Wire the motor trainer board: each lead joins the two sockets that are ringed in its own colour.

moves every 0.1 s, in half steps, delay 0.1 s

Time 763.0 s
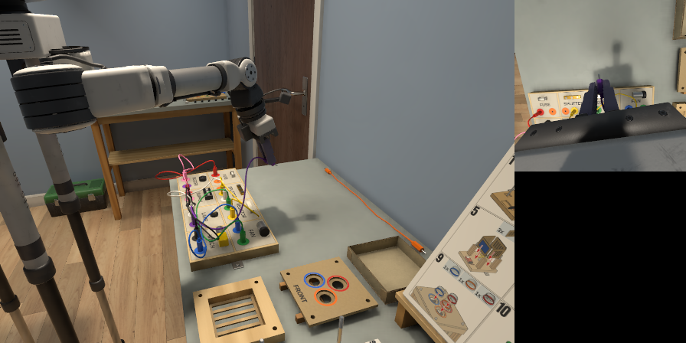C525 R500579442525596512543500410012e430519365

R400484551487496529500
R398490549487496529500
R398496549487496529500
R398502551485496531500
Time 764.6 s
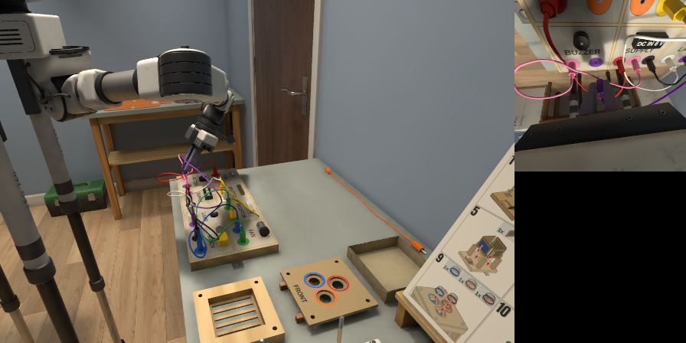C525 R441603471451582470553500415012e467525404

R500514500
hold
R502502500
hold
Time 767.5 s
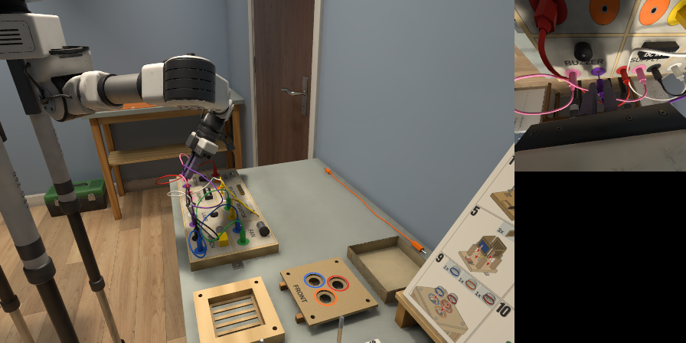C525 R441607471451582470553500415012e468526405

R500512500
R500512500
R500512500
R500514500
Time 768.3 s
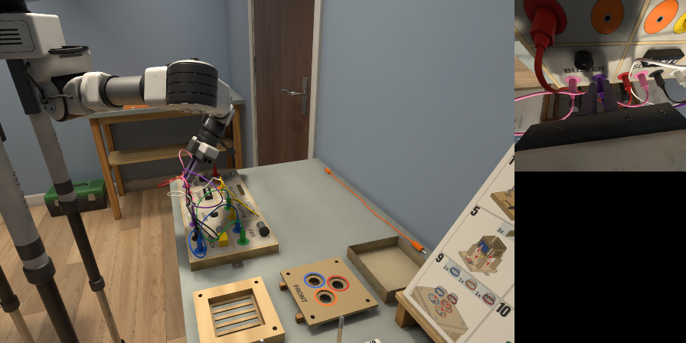C525 R441610471451581469553500415012e468529406

R500500500500500500500
R500496500502500500500
hold
hold
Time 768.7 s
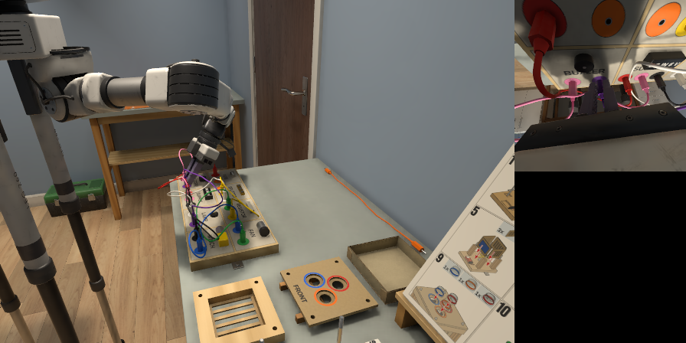C525 R441611471451582470553500415012e468529406

hold
hold
R498496500500502498500
R498498500
R498498500500500500500
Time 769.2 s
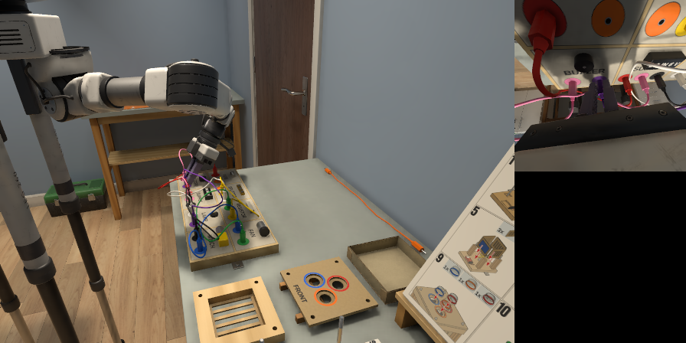C525 R441611471452582470552500415012e468528405

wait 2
R498500500
R498506500
R498510500
R498516500
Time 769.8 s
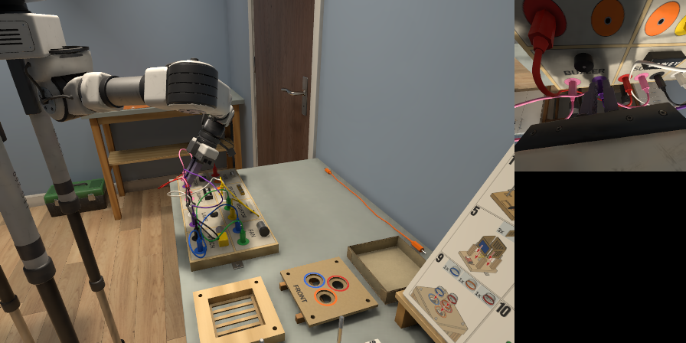C525 R441611471451582469553500415012e468529406

R498520500
R498524500
R496526500
R498530500
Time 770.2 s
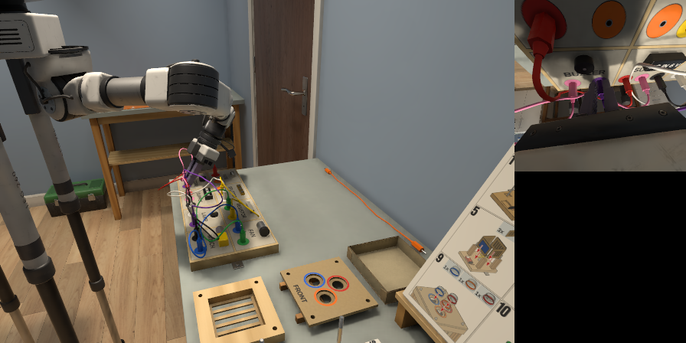C525 R441612471451581469553500415012e469529407

R498532500
R498534500
R502502500500500500500
hold
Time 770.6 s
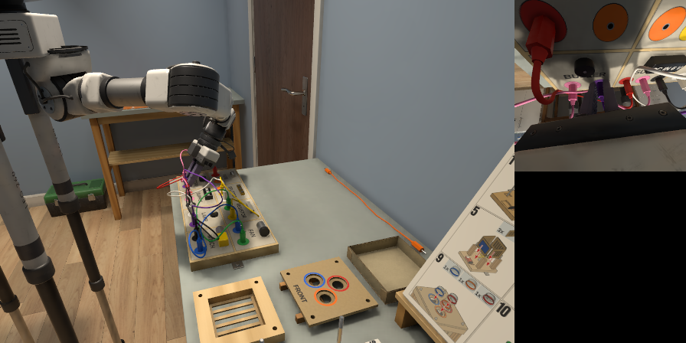C525 R441613471450581469553500415012e469530407

hold
hold
hold
hold
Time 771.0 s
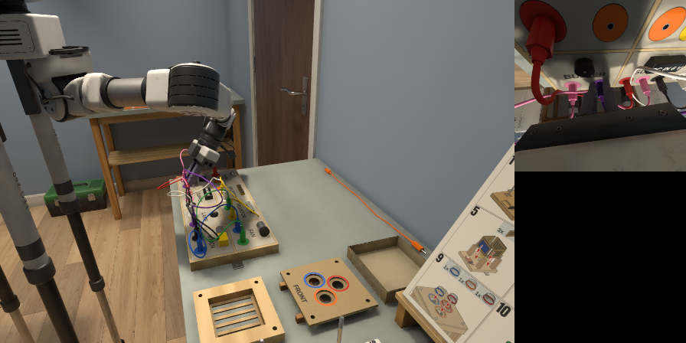C525 R441613471450581469553500415012e469530407

R500502502500500500512
hold
hold
R500502502
R500498502
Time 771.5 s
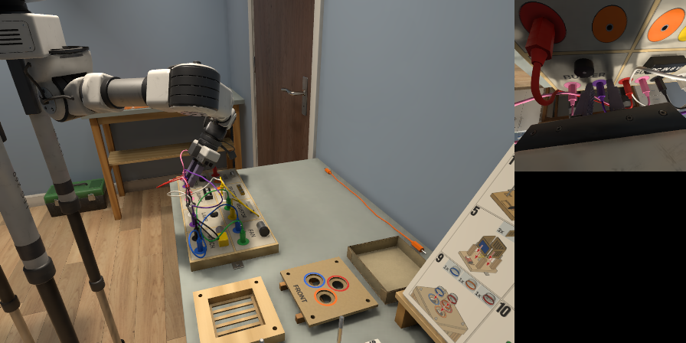C525 R442613471450581469553500415024e469530407

R504478502
R510450504
R518422507
R527406511500500498500
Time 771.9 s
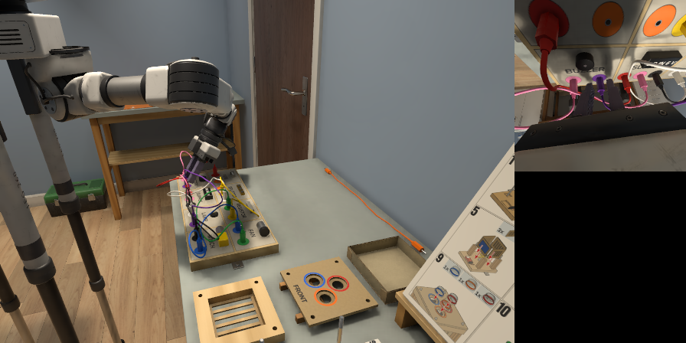C525 R443606472450581469553500415024e468524406

R537404512507494488500
R545412514515488479500
R555426516519484473500
R565442517521482473500
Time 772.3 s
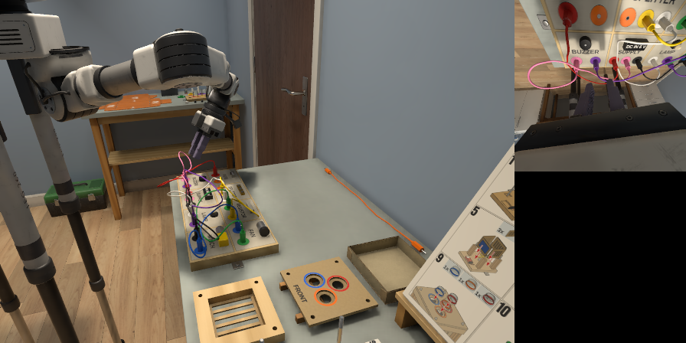C525 R451587474460588472558500418024e464512404

R575458521521482473500e487486483
R585470520523482475500e489494484
R593484522523482475500e493504484
R601498523525484475500
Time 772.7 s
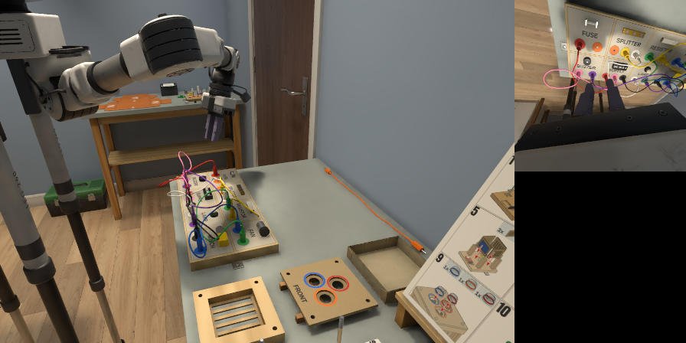C525 R467578478481597483568500427024e461509401

R607512523525484477500
R611522523525484479500
R611530523525484479500
R609536523525484479500
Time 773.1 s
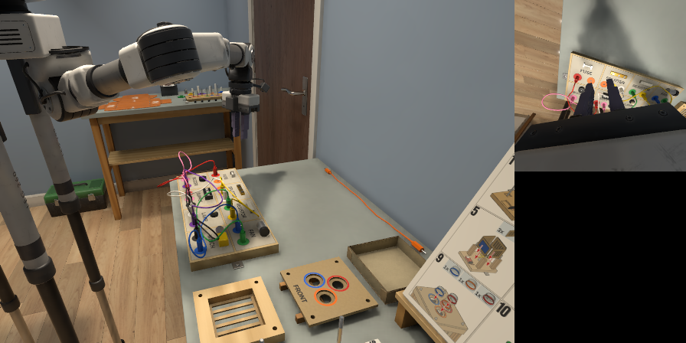C525 R489580483498600499576501435024e462516398

R607542521523484481500
R603544521523484483500
R601548521525486483500
R601550521525486485500
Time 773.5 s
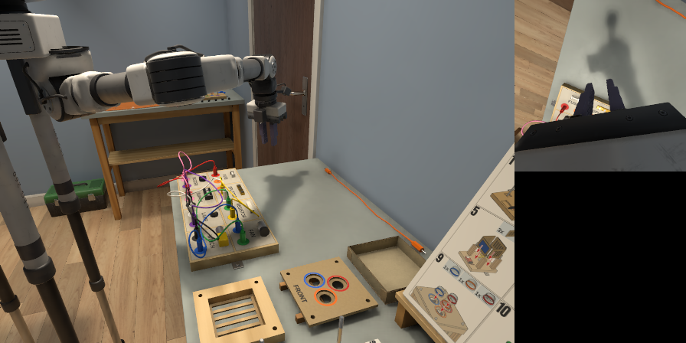C525 R511588487510598516583500445024e464528398

R601552521527486485500
R599552519527484485500
R597552520529484485500
R593552520531484485500
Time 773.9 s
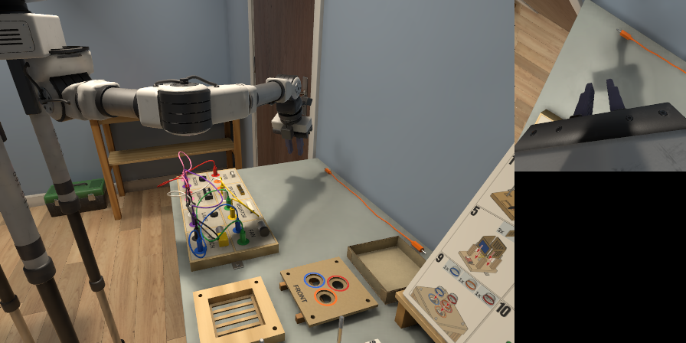C525 R532598491518592536589501454024e466542400

R585550520533482486500
R577548516533482486500
R565540515534482488500
R553536512534484488500
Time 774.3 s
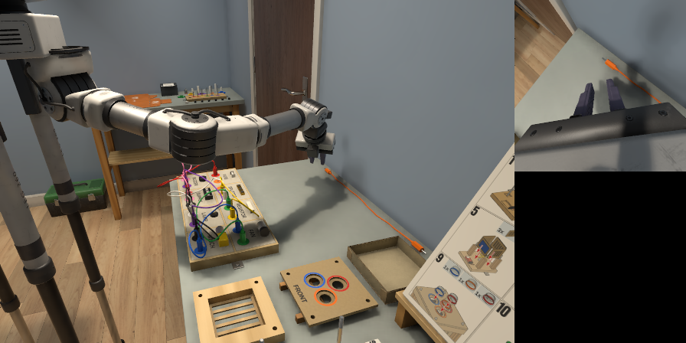C525 R550607494520579558594501466024e466559407

R534528508530486491500
R522520505524488493500
R512514503516492495500
R508512502512496497500
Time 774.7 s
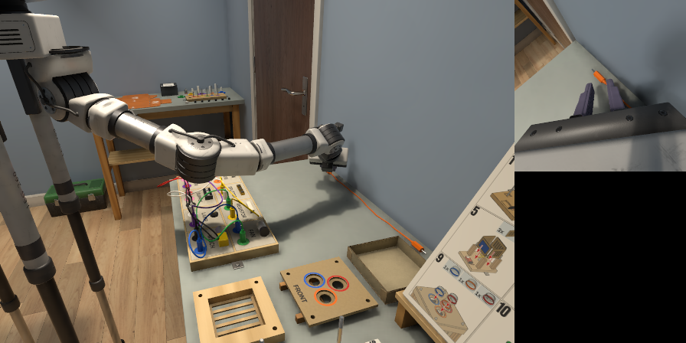C525 R557612495518565574597501475024e466569413

R504508502
R502506502
hold
hold
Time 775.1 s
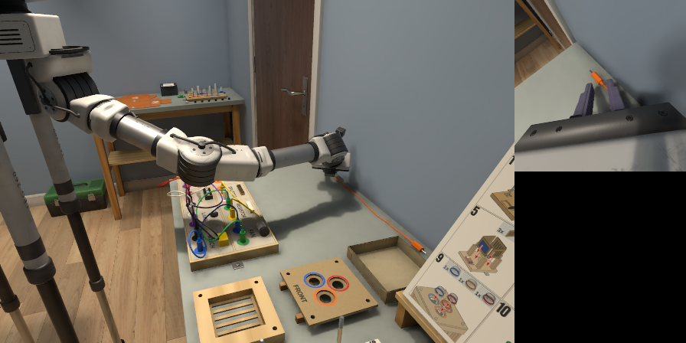C525 R558613496518562576597501476024e465570414

hold
R502502498
R506504500
R508508500
R508508502
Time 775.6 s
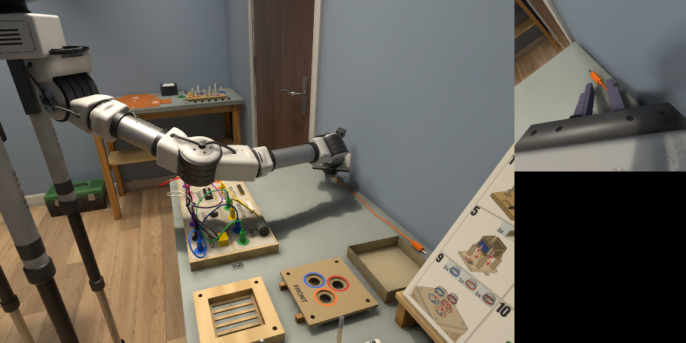C525 R559614496518562576597501476024e466570415

R504510502
R502510502
R500512498
R500512498
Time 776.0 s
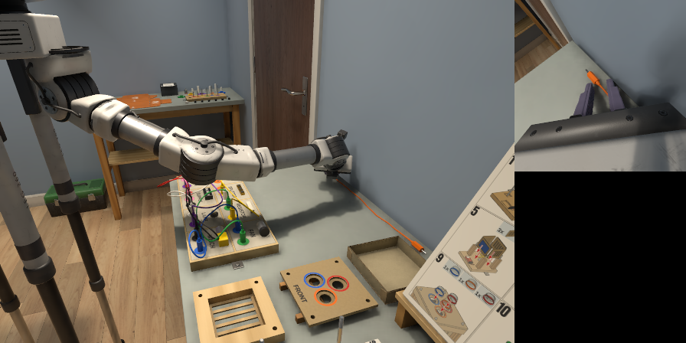C525 R560616496518562576597501476024e466571417

R500514498
R500512500
R500500500
hold
